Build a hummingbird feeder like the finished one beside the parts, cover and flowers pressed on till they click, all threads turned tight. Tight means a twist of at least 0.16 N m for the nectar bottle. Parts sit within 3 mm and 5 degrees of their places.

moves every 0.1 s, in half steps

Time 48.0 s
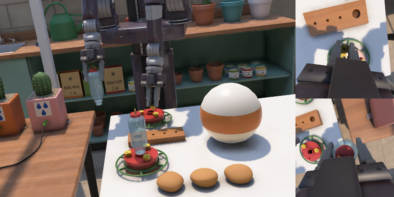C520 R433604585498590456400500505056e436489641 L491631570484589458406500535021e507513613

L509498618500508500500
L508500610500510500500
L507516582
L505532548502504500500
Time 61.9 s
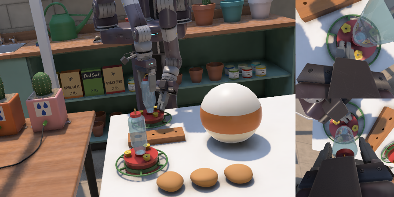C520 R488620588500600499560499420070e469509631 L498644587464574443415500553004e517533611

R500498500498392502500
R500500502500392502500
R498500502500392502500
R498498502500404502480
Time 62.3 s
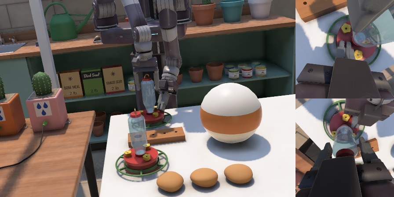C520 R488620588500600499599500490070e469509631 L498644587464574443415500553004e517533611

R500498502500446500500
R500498502500482500500
R498500502
R498502502
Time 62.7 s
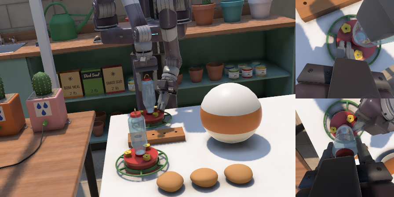C520 R488620588500600499599501515055e469509631 L498644587464574443415500553004e517533611

R498506502500502498494
R498508502
hold
R500508502500514500500
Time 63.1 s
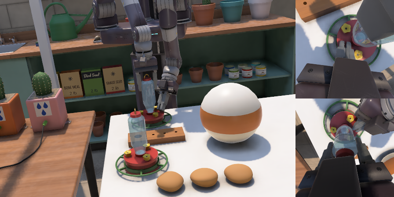C520 R488620588500600499599500514055e469510630 L498644587464574443415500553004e517533611

R498508502500556498500
R498508502500592496500
R500508502500608498500
R500506502500610496500
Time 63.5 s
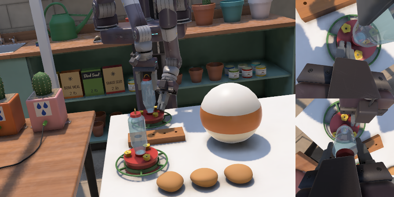C520 R488620588499600499591501458055e469510631 L498644587464574443415500553004e517533611

R500506502500610496500
R500506500500610496500
R500506500498610496500
R500506500498612496500
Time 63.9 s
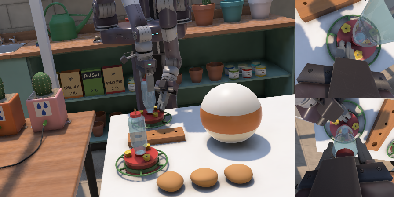C520 R488620588498600500532501405055e469510630 L498644587464574443415500553004e517533611

R502506500498612496500
R502506500498610496500
R500506500496610496500
R500504500496612496500
